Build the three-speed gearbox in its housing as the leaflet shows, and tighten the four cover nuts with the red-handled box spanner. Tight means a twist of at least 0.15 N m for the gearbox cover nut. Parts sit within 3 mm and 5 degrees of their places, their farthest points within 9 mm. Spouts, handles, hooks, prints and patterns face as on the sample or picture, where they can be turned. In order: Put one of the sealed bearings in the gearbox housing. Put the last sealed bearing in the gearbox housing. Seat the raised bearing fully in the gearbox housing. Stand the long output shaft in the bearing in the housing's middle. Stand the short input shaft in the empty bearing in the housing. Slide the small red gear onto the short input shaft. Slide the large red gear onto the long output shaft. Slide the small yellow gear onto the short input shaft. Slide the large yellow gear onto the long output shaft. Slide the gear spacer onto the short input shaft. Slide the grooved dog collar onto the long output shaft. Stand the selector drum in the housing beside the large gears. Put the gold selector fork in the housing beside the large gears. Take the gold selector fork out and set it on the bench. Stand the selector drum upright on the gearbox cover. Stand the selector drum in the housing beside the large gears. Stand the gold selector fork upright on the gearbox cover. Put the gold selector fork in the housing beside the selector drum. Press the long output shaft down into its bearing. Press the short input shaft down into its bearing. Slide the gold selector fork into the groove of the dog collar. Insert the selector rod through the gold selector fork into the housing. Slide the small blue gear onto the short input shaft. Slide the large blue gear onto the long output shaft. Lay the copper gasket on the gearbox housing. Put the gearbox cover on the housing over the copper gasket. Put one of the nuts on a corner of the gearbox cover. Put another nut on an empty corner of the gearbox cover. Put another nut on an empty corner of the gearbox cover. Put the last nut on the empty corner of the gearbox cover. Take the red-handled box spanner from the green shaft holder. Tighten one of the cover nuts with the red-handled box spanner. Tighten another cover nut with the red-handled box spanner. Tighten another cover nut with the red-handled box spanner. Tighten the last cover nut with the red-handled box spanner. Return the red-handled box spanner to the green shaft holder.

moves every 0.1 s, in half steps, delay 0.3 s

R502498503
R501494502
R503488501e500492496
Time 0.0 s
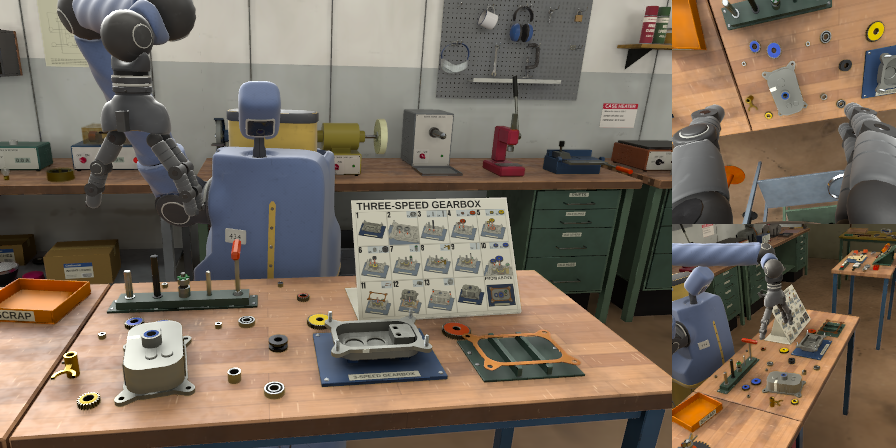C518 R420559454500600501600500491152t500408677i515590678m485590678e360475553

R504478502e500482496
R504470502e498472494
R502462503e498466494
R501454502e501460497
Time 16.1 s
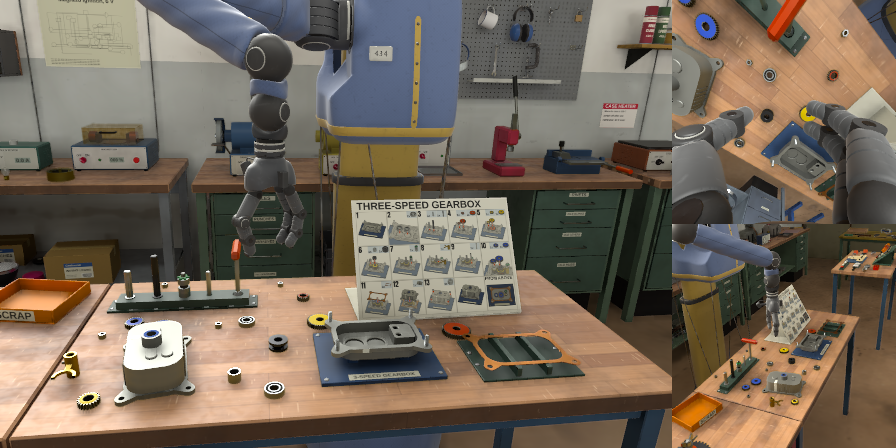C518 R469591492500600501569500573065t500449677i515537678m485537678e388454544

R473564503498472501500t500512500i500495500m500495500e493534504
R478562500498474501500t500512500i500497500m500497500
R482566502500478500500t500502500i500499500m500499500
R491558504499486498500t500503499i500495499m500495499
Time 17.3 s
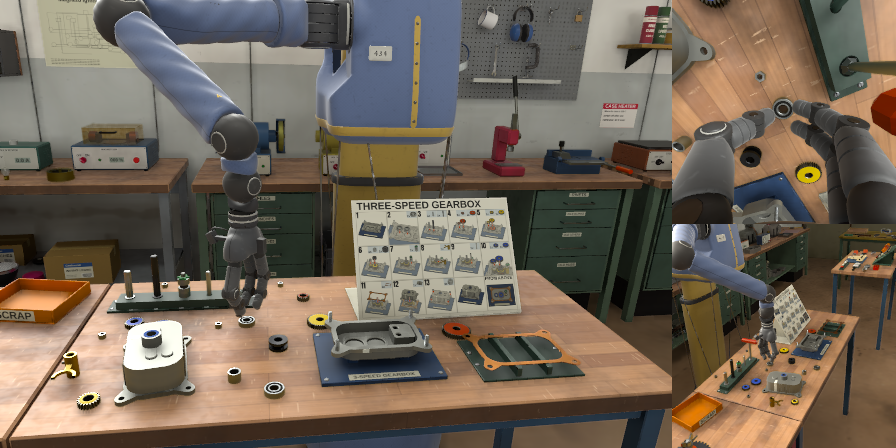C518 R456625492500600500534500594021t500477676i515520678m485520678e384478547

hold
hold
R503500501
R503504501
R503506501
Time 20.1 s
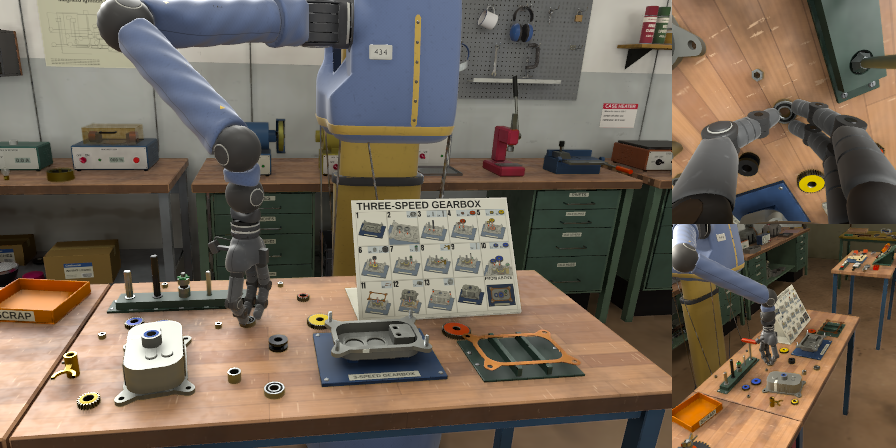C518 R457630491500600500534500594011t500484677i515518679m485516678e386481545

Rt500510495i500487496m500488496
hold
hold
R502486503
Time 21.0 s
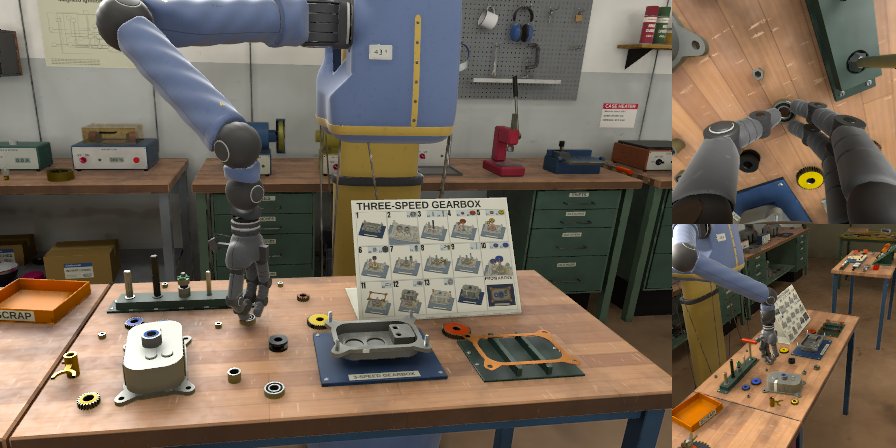C518 R458627491500600500533500594010t500485677i515518679m485516678e385480545

R611450454501454502500e584466427
R615462454501450502500e593470426
R620472453500448500500e596480431
R620480453500450500500e601490435
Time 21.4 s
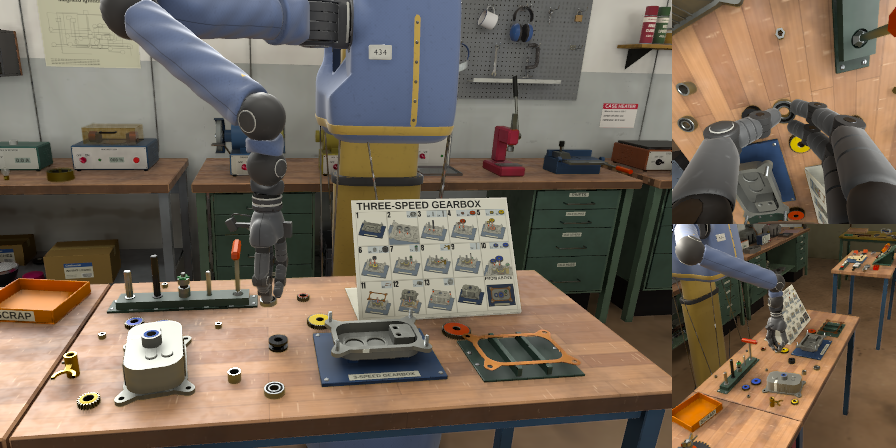C518 R472613485500600500510500599010t500485677i515518679m485516678e393474537

R617490453500452500500e606496439
R618500455500456500500e611500443
R612510456499464498500
R599524462499472498500
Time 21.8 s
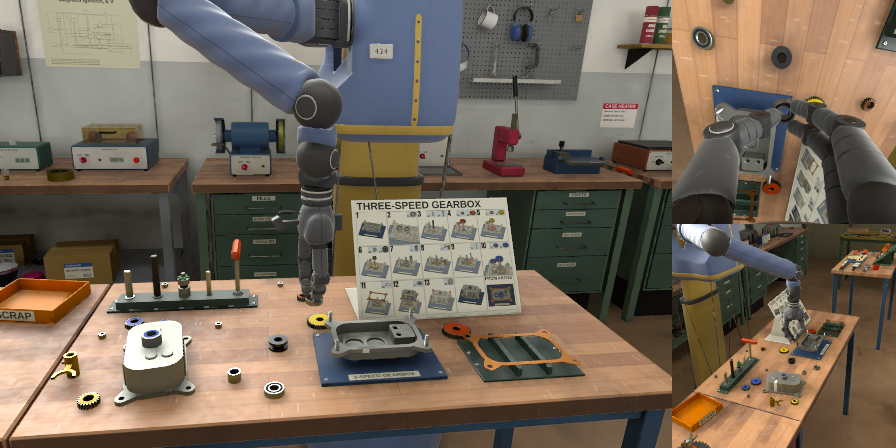C518 R497607474500600500473500596010t500485677i515517679m485516678e415468522

R561540477
R528550492498496501500
R504540500
R499522503
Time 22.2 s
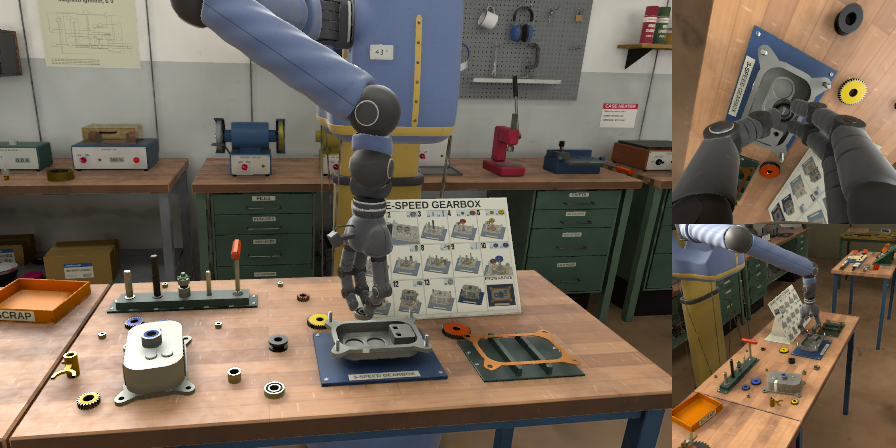C518 R521610464500600501447499585010t500484677i515517679m485516678e438470511

hold
R502500503
R504498502499500498500
hold
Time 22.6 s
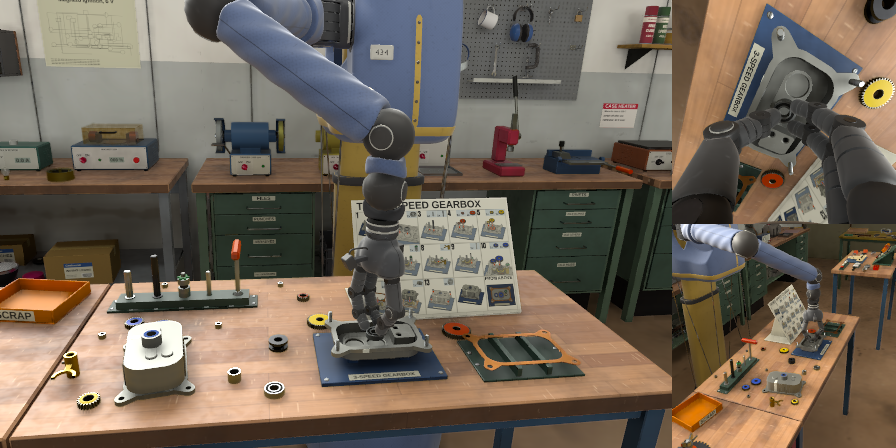C518 R524619463500600501446499584010t500484677i515517679m485516678e444475509

hold
hold
hold
hold
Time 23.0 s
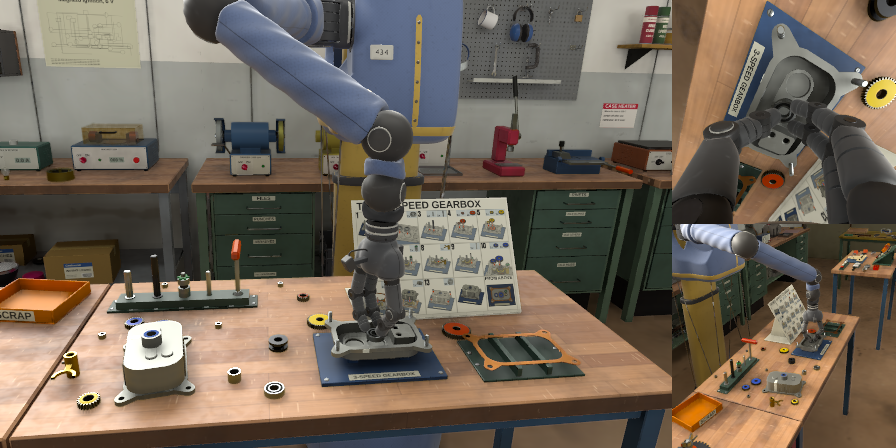C518 R525619463501600500446500584010t500484677i515517679m485516678e443476509

R499496503
hold
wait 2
R503504505501500502500t500519491i500483493m500485493
R504510507t500527486i500476490m500478490
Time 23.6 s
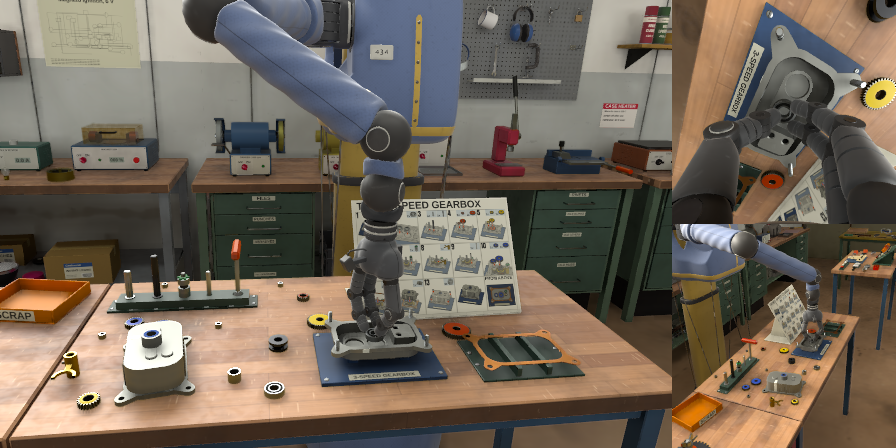C518 R524619463501600500446500584010t500484677i515517679m485516678e442476509

R504510507t500528485i500476489m500477490
R502508503
R501506502
R501506502i500475489
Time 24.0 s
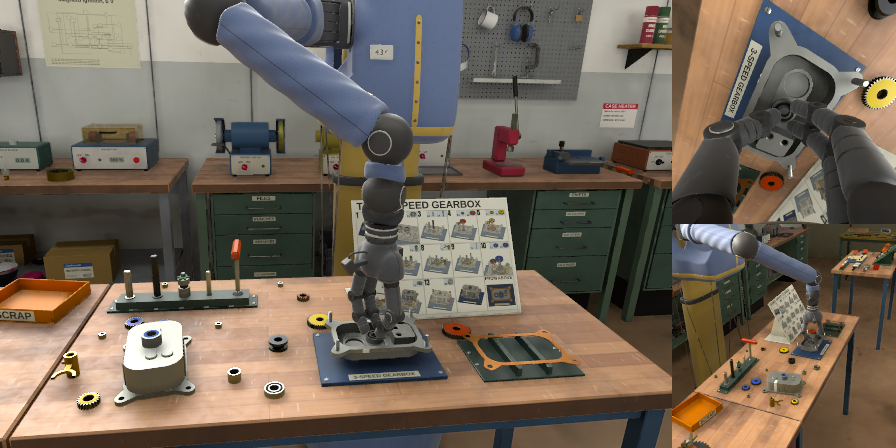C518 R525621464500600501446499584009t500485677i515518679m485515678e444477509

R501508502
R501514502
R501520502502500499500
R501526502
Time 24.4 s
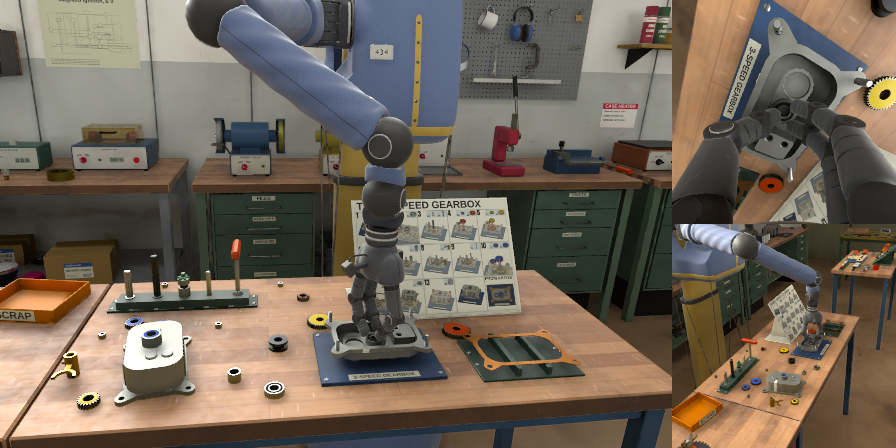C518 R525622464500600501446499584009t500484677i515518679m485515678e444478509

R499530503
R498534504
hold
hold
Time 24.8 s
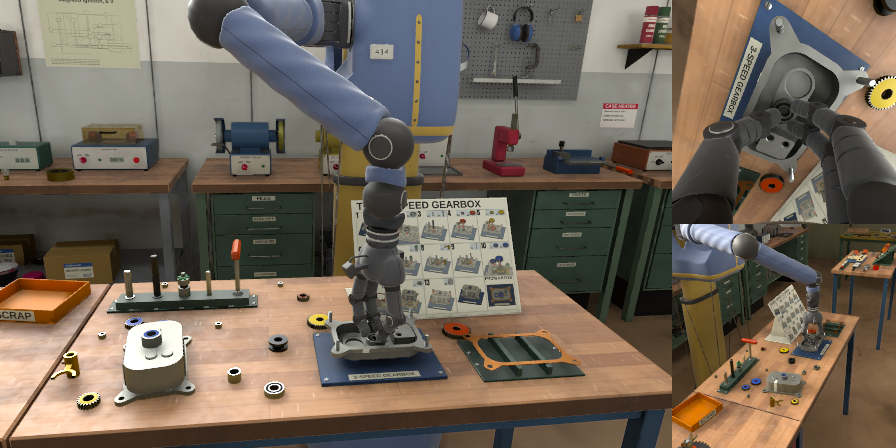C518 R525623463500600501446499584009t500485676i515518679m485515678e445479509

R498526504
R496520505e500510500
R498512504e500504500
R496506505
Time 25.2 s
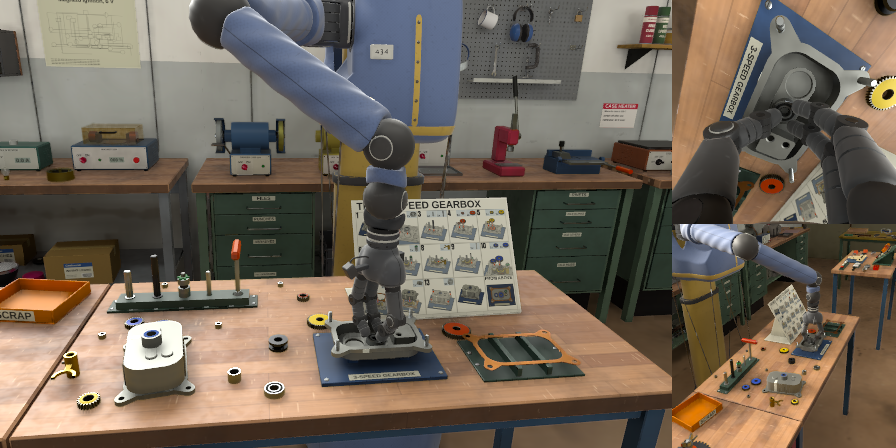C518 R525623463500600501445499584009t500485676i515519678m485515679e445479509

hold
hold
R498498504
R498492504
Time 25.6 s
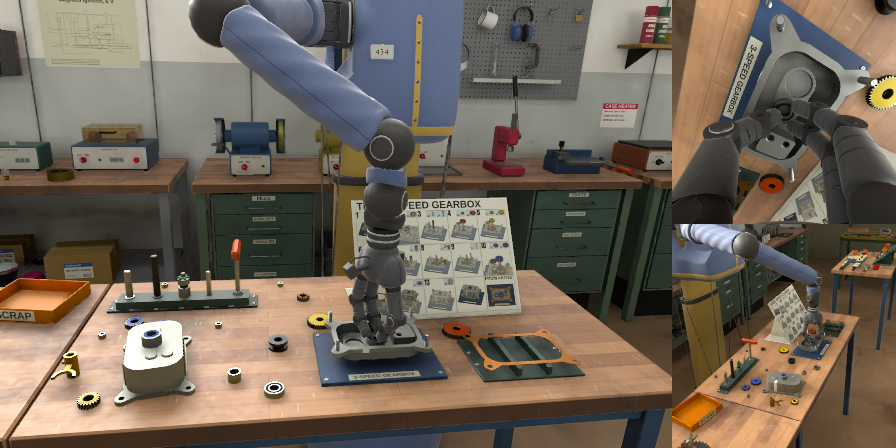C518 R525623463500600502445499584009t500485676i515519678m485515679e445478508

R499496503
R500502504
R500502507
R498504508
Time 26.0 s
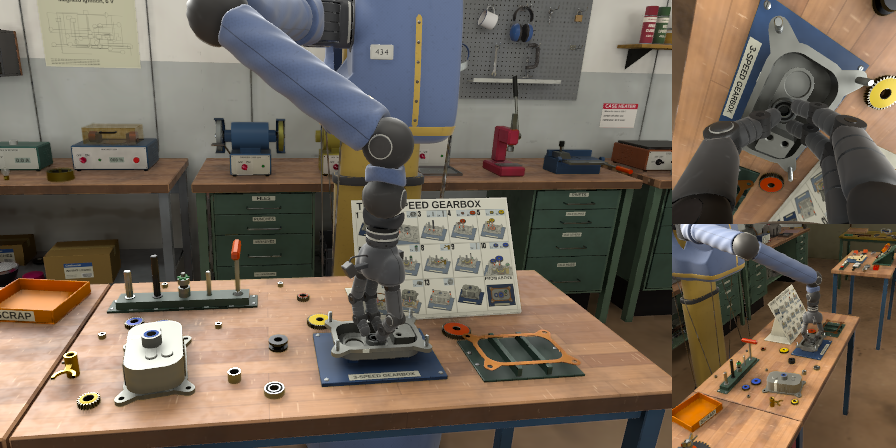C518 R525622464501600502445499584009t500485677i515518679m485514679e444478509

R496504505
R497504502
R497504499
R497504499
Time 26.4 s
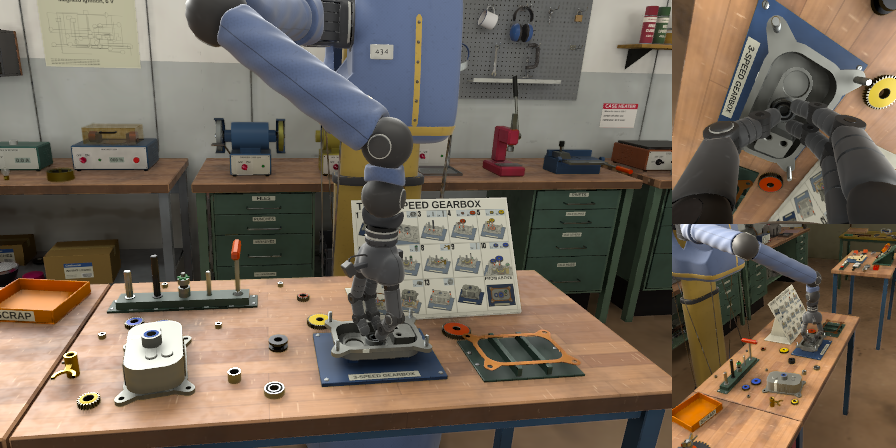C518 R525622464501600502446499584009t500484677i515518679m485513678e444478509

R499504498
R502504496
hold
R507504500
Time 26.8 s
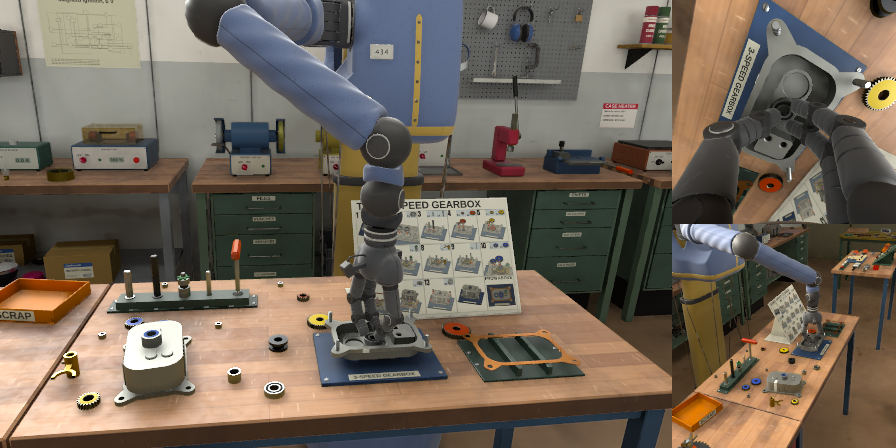C518 R524622464501600502445499584009t500484677i515518679m485514678e444478509

R508504502
hold
R508504505
R507504507
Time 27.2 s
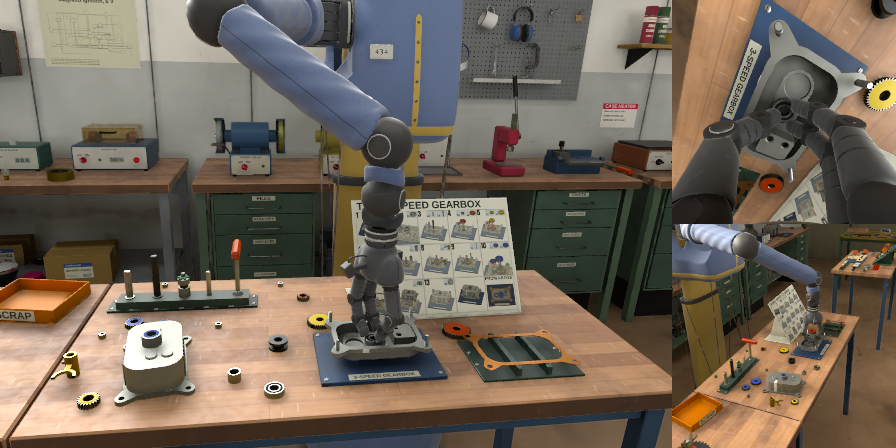C518 R525622463500600502446499584009t500485677i515518679m485514679e444478509

R505504508
R501502509500500500500
R498502508
R497502507
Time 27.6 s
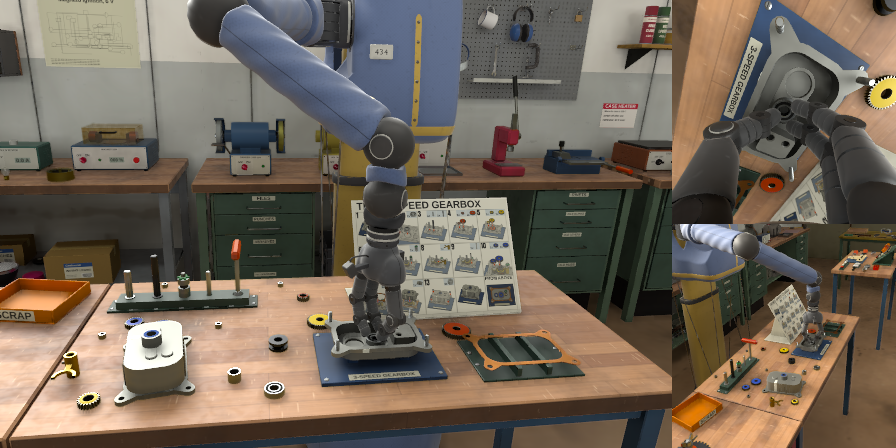C518 R525622463500600501446499584009t500485677i515518679m485514679e445478509

R496502505
R497502502
R498502501
R500504500
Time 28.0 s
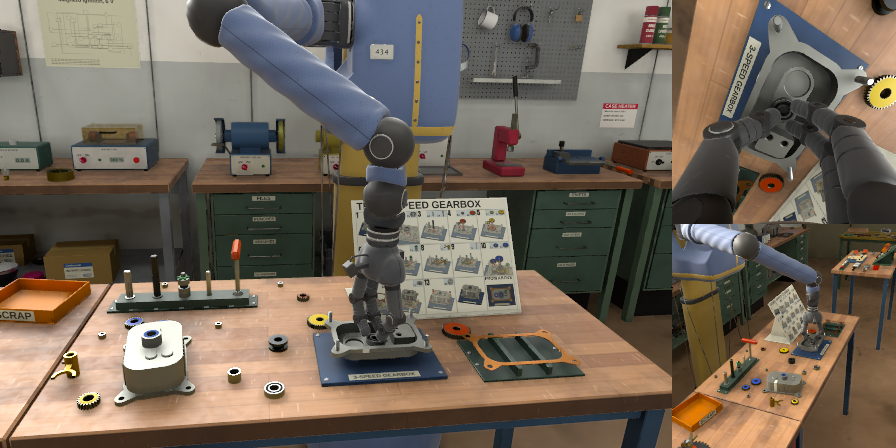C518 R525622464500600501445499584009t500484677i515518679m485513678e444478509

R500508500
R498514501
R498520501
R498526501
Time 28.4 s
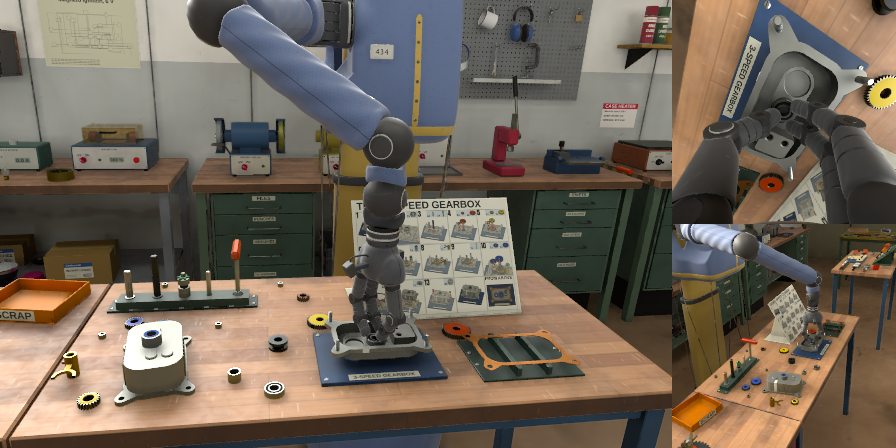C518 R525622464500600502445499584009t500484677i515518679m485513678e444478509

R498532501
R497534502
hold
hold
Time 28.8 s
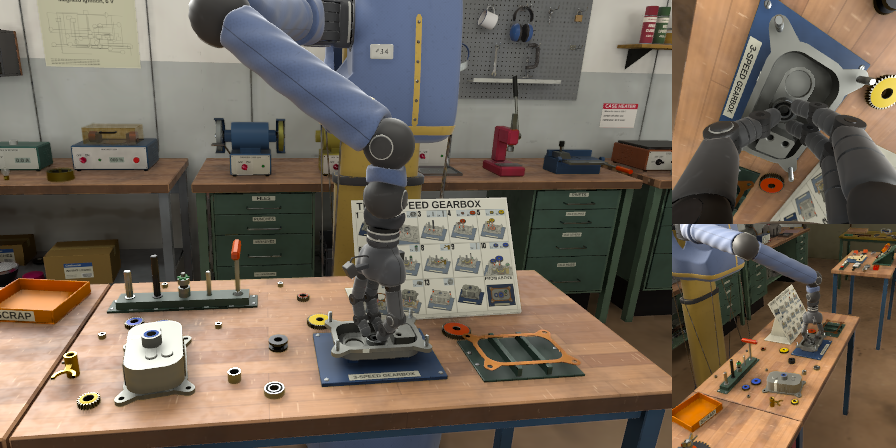C518 R525623464500600501446499584009t500485676i515518679m485514678e445478509

R498526504
R498520504
R498514504
R498508504
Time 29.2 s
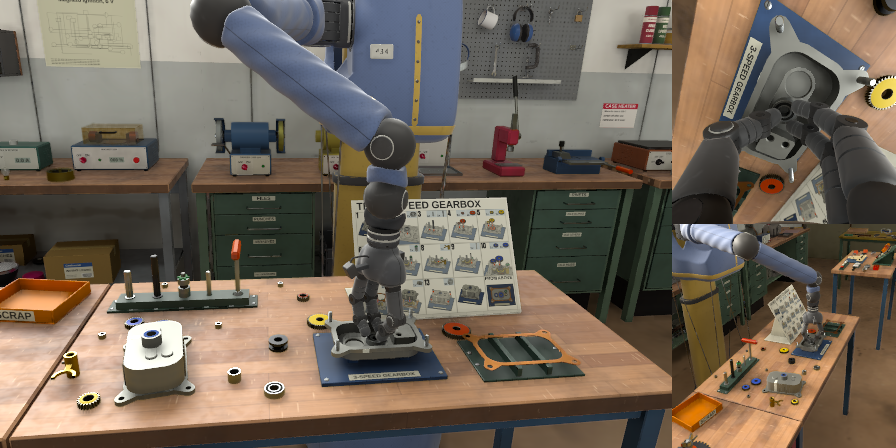C518 R525623463500600501446499584009t500485676i515519678m485514679e446479508

hold
R498508504
hold
hold
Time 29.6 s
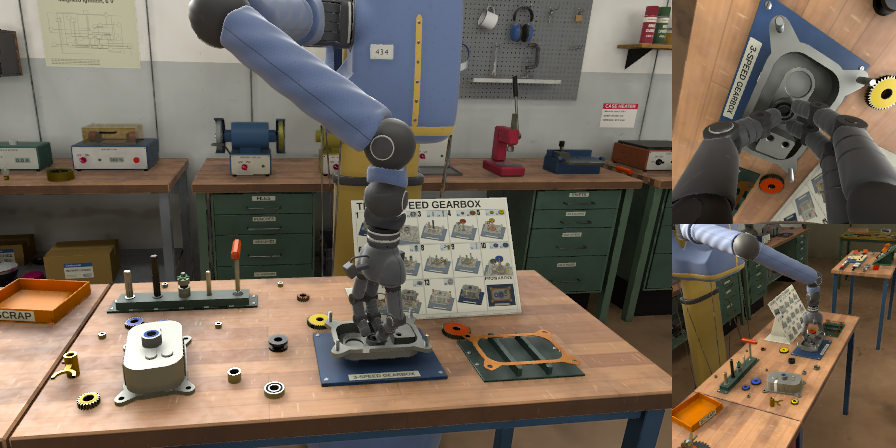C518 R525623463500600501446499584009t500485676i515519678m485514679e445478508

R498498504
R498492504
R500496504
R504502507
R503502508
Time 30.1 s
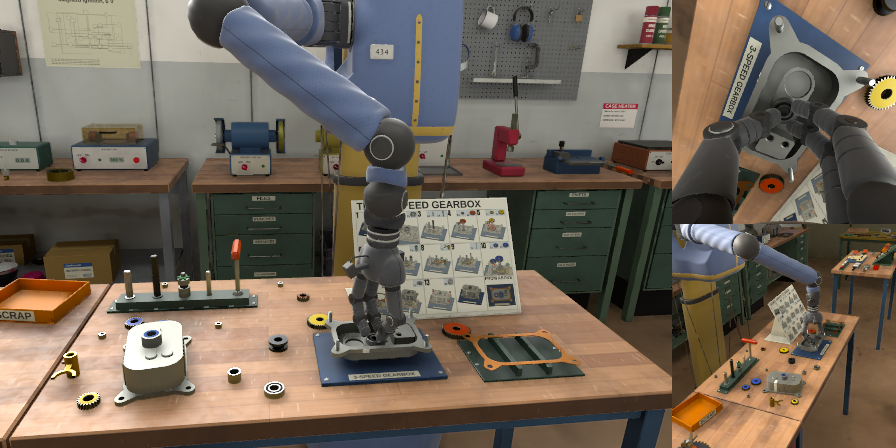C518 R525623464500600501446499584009t500485676i515518678m485514678e445478509

R499502510
R497504507
R495504503
R494504499
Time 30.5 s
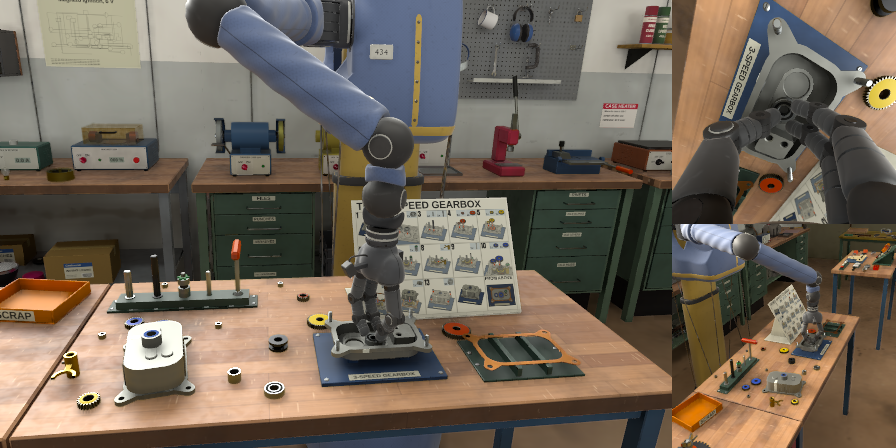C518 R525622464500600501446499584009t500484677i515518679m485513678e444478509

R496504498
R500504496
R504504495
R507504496
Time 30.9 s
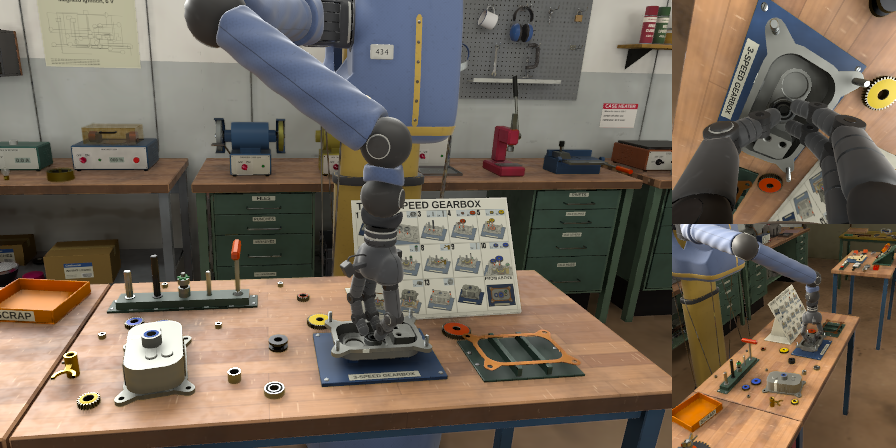C518 R524622464500600501446499584009t500484677i515518679m485513678e443478509

R509504499
R509504503
R509504506
R508504509
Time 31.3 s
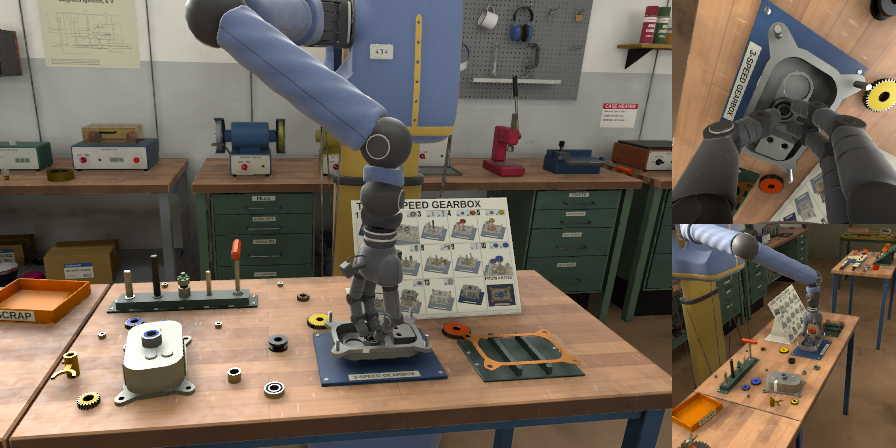C518 R524622463500600501446499584009t500484677i515518679m485513678e444478509

R508504512e506504498
R502504511e506500498
R498504511e500506500
R497502509e498506501
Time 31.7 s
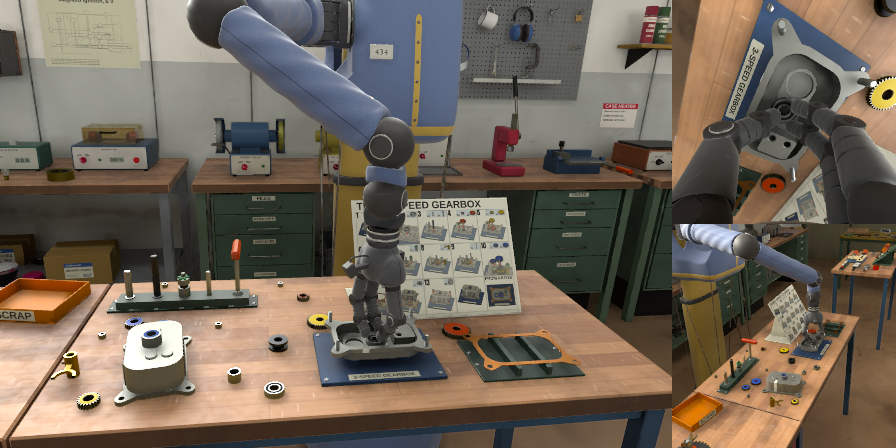C518 R525622463500600501446499584009t500485677i515518679m485513678e445478509

R494502506e496508500
R494502502
R496502500
R497502499
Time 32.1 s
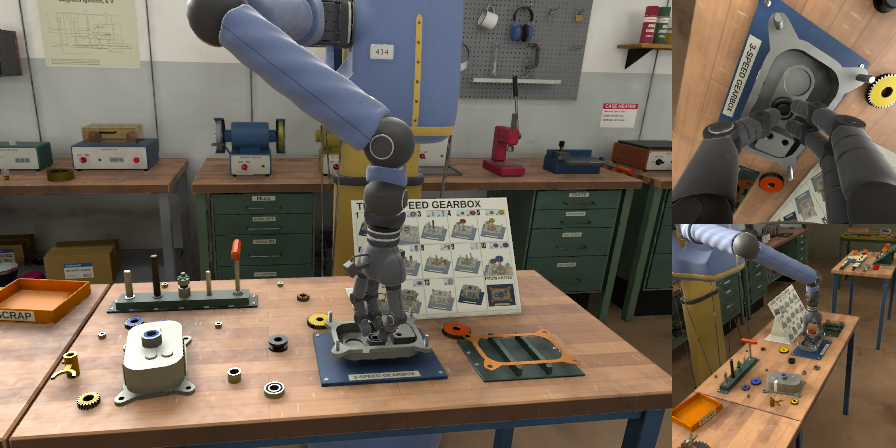C518 R526622464500600501445499584009t500484677i515517679m485513678e444477509

R500504500
R502508499
R500514500
R500520500
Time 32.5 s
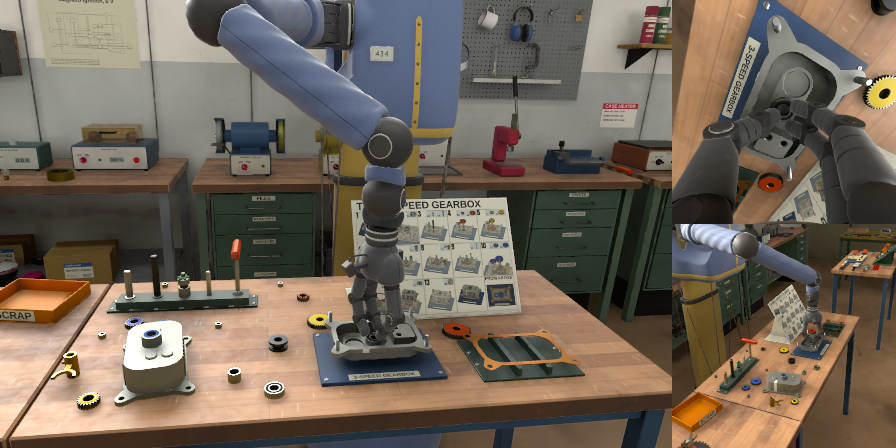C518 R525622464500600501445499584009t500484677i515517679m485513678e444478509

R500526500
R498530501
R498534501
hold
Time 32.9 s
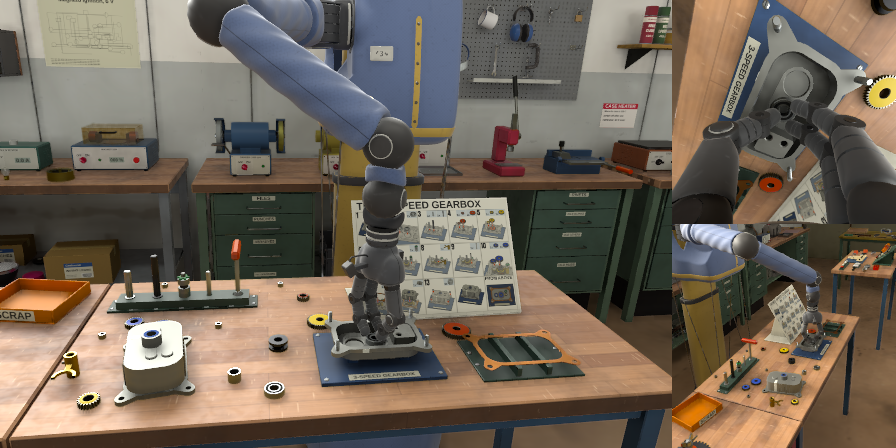C518 R525622464500600502446499584009t500484677i515518679m485513678e445478509

hold
R497524502
R494516502
R494510502
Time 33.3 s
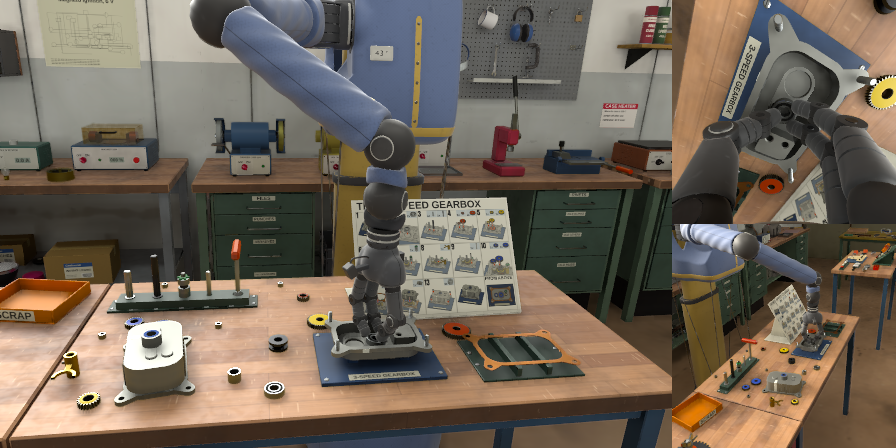C518 R525623464500600501446499584009t500485676i515519678m485514679e446479508

R494504502
hold
R497504502
hold
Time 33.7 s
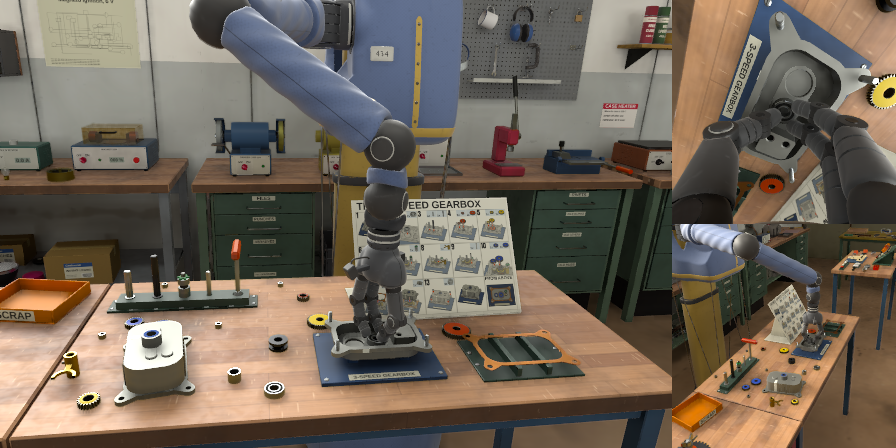C518 R526623464500600501446499584009t500485676i515519678m485514679e445479508

hold
R502498503
hold
R501498502
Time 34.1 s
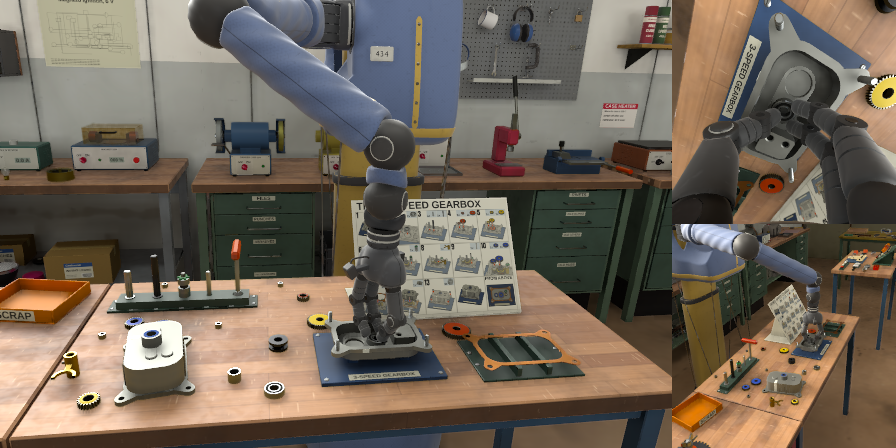C518 R525623464500600502446499584009t500485676i515519678m485514679e445478509

hold
R502496503
hold
hold
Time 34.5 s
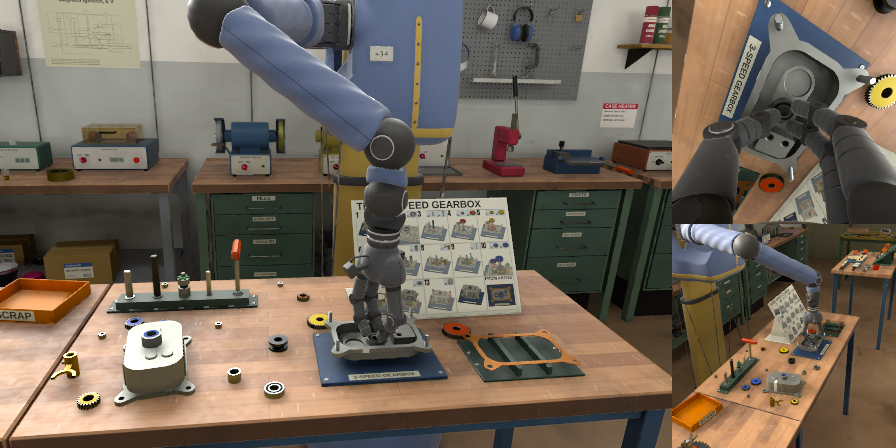C518 R525623464500600502446499584009t500484677i515518678m485513678e445478509

hold
Rt500527486i500476490m500480490
Rt500519490i500482493m500487493
Rt500504497i500494497m500499498
Rt500495500i500502499m500507500
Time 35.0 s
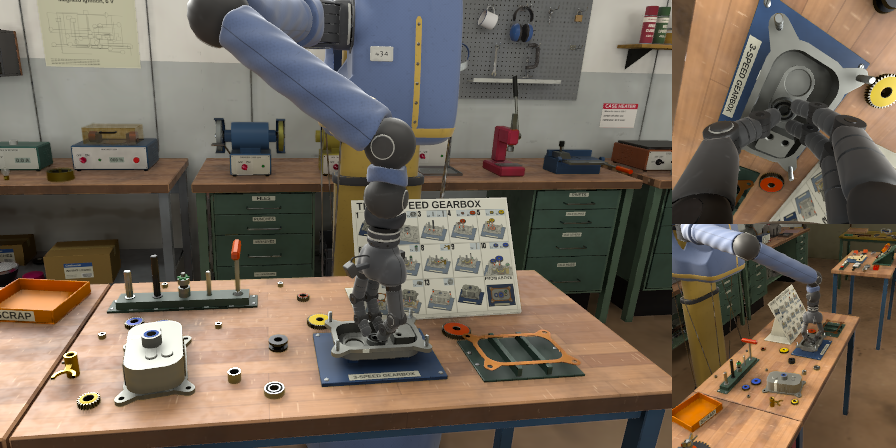C518 R526623464500600502446499584009t500484677i515518679m485513678e445478509

Rt500494500i500503499m500508500
Rt500493501m500508501
Rt500497500m500503500
hold
hold
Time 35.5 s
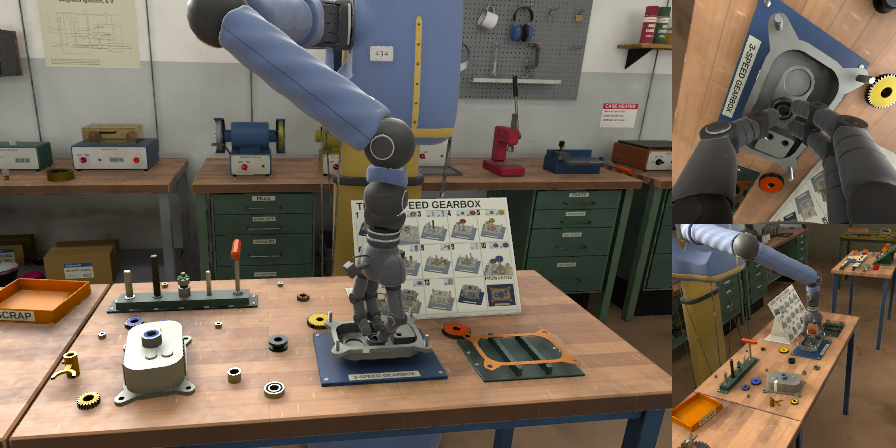C518 R526623464500600502446499584015t500481676i515519678m485518678e445478509

hold
R501496502
R498486501
R494472502
R489452505500502500500
R477440508500504500500
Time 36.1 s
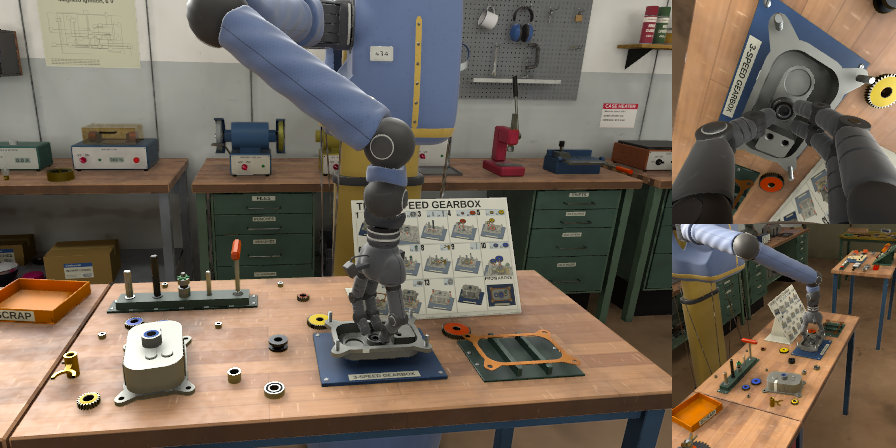C518 R525622464500600502446499584020t500478676i515521678m485521678e445478509

R447448499500508500500
R413468487500512500500
R393488464500516500500e440492525
R394504447500518500500
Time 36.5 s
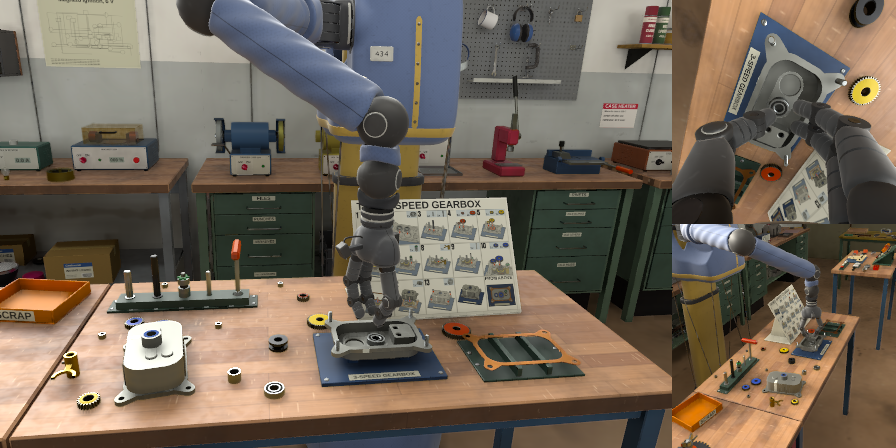C518 R521612464501600501447499585020t500478676i515521678m485520678e439472510

R401514431499518503500
R409522425499518503500
R418526417498518501500
R428538418498516501500
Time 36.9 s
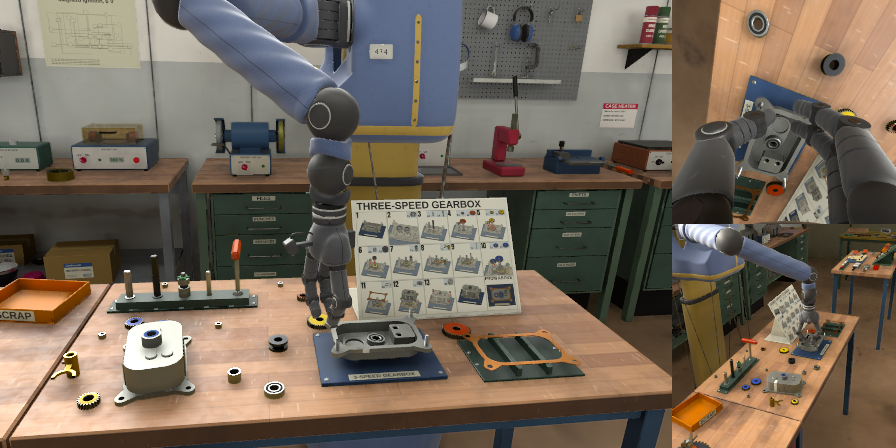C518 R498611455501600501458499591020t500478676i515521678m485520678e426470516

R448548431497510502500
R470548450497506502500
R488536477
R500520496
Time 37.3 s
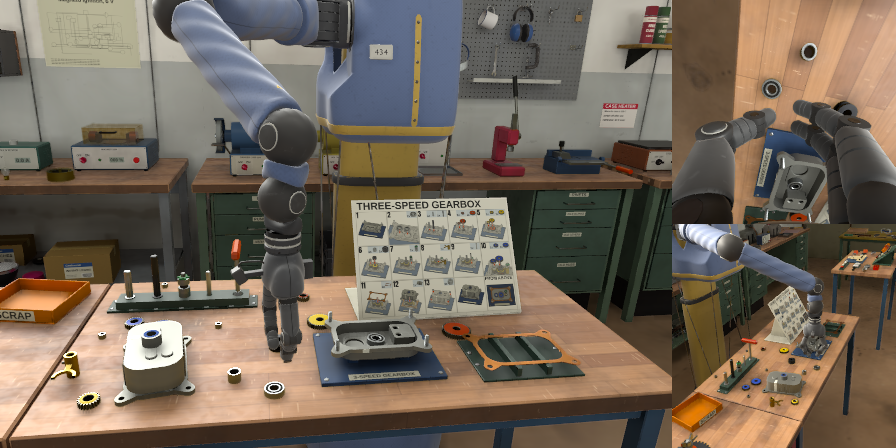C518 R481619437500600502469499595020t500478676i515521678m485520678e427476515

R502506503
hold
hold
hold
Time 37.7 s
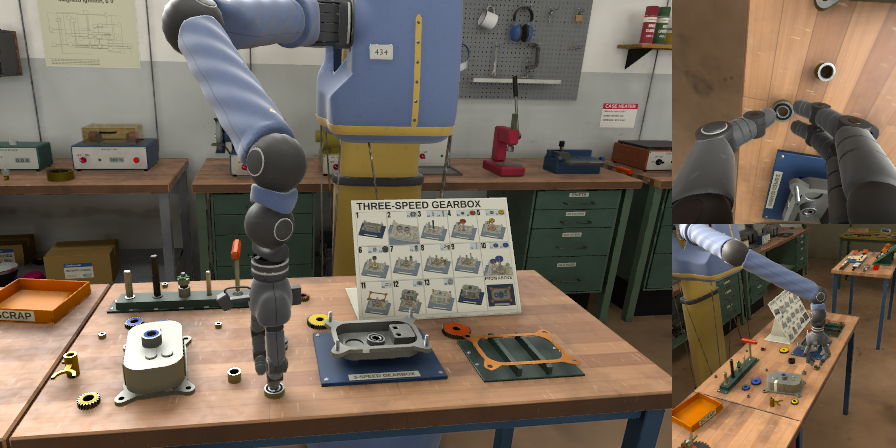C518 R478626432500600501471499596020t500478676i515521678m485520678e431482514

hold
hold
hold
R502500503
R504504502
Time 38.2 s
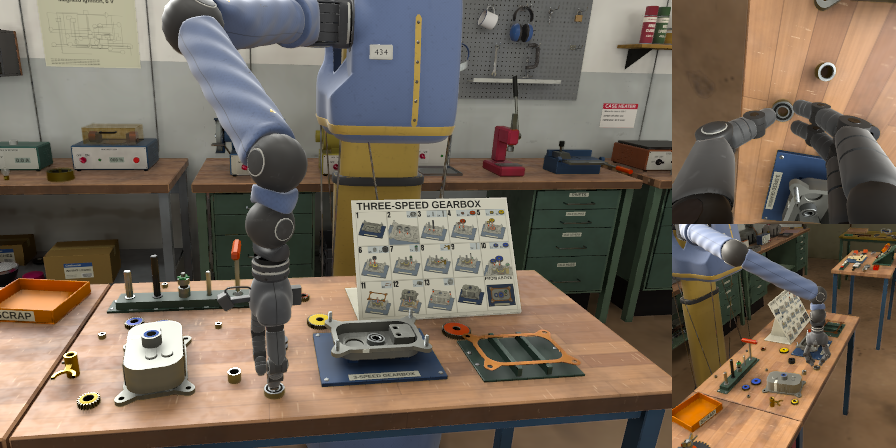C518 R478626432500600500471500596020t500478676i515521678m485520678e431483514

R506506501
R507506503
R505508504
R502508503
R502508503
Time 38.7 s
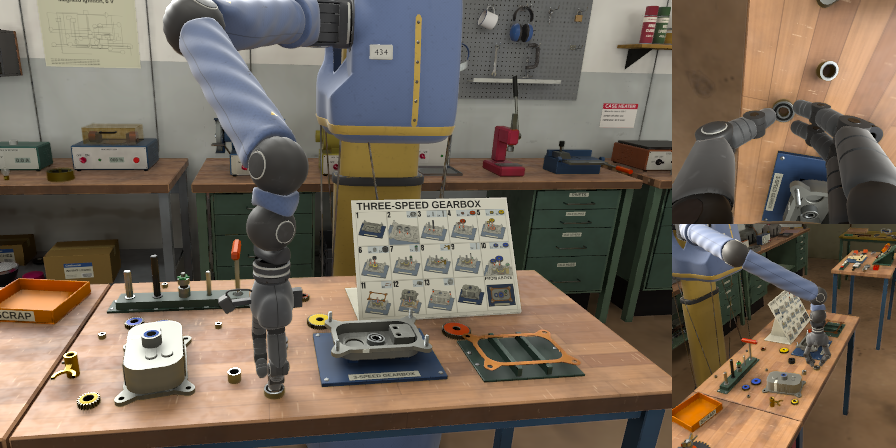C518 R479628432500600500471500596020t500478676i515521678m485520678e432484514

R501508502
R501508502
R501504502
R502496503
